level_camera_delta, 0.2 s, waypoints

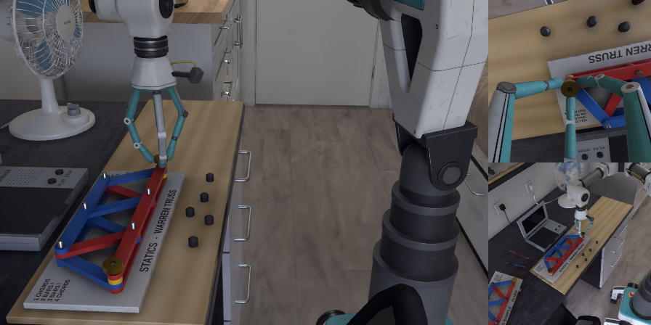R -163 441 916, 0 100 0, -71 0 -71, 25, tips 0 -18 200, 18 10 199, -15 11 200. Base. Camera 513, 0 44 90, 100 0 0

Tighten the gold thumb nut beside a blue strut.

R501500500500566500484t500505498i492496498m506493497 B500500500
